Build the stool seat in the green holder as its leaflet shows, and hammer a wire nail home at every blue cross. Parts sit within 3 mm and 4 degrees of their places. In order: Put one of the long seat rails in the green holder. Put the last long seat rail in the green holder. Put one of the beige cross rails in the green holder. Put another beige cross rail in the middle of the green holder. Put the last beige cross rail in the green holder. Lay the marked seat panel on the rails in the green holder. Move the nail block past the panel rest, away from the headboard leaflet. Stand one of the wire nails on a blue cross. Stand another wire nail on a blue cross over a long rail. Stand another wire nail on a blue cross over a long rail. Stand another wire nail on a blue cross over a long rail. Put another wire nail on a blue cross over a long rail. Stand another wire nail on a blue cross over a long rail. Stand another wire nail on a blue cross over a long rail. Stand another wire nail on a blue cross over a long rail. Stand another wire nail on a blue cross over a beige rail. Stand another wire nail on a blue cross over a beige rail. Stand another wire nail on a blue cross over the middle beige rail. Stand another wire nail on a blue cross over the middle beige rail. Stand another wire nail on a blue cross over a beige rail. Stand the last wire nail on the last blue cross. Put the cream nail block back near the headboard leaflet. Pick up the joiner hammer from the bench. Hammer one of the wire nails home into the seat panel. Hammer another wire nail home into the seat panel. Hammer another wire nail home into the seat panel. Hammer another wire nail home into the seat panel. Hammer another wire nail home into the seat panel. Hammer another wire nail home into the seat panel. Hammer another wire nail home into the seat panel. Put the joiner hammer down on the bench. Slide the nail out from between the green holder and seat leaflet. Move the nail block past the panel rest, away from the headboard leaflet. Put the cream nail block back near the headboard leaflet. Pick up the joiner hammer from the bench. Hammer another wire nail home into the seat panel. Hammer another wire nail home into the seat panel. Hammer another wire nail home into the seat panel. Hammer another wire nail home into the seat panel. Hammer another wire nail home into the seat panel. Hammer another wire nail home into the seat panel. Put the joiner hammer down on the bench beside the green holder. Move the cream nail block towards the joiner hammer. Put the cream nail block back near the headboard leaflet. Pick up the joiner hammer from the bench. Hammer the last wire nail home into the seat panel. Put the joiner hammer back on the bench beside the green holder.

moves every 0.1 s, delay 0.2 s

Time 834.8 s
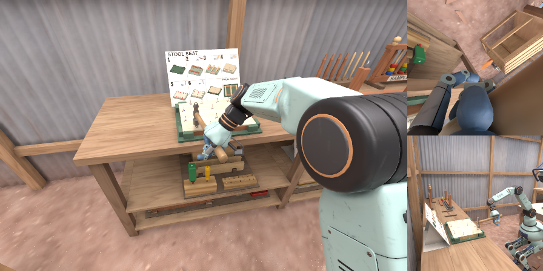C538 R494607359442579483429440463027t500499636i481488580m535479557e544528288 E490538

R500568502486500497500i532524440
R499523505495500499500
R500431498515500502500
R501480494503500500500
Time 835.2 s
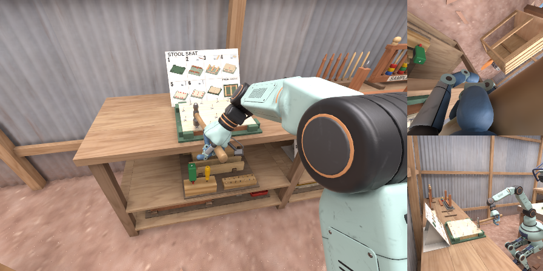C538 R494606359442580483429440463027t500499636i481488581m536479557e544528289 E490538

R501568502486500498500
R499521506496500500500
R501430498515500502500
R501480494503500500500
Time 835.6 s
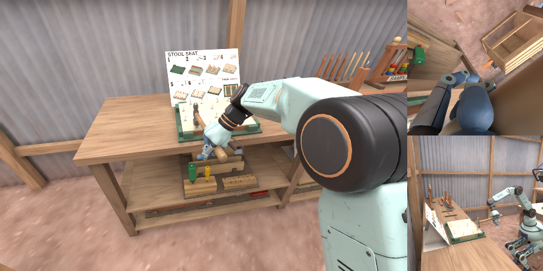C538 R494607359442579482429440463027t500499636i481488580m536479557e544528288 E490538

R500572502486500498500m444526463
R499539507492500499500
R500451501511500501500
R501454496508500501500
